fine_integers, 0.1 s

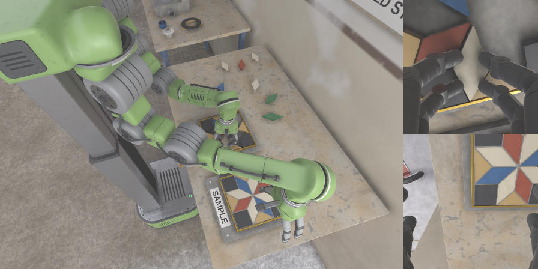R 401 -517 191, 0 0 -100, 0 100 0, 126, tips 18 -74 147, 18 74 147, -18 74 147, -18 -74 147. L 373 -149 44, 0 0 -100, 93 -36 0, 15, tips 18 15 146, 18 -16 146, -18 -16 146, -18 17 147. Base. Camera 176 -620 867, 11 54 -83, 96 -29 -6
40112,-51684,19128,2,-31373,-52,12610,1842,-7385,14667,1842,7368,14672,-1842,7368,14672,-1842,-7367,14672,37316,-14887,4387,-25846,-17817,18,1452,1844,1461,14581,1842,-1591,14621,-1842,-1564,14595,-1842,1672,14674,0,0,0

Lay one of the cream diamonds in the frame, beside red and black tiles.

40119,-51680,19129,3,-31371,-53,12610,1842,-7381,14669,1842,7362,14675,-1842,7362,14675,-1842,-7362,14675,37347,-14886,4372,-25813,-17871,21,1775,1844,1961,14581,1842,-1891,14621,-1842,-1865,14595,-1842,1872,14574,20,1,1
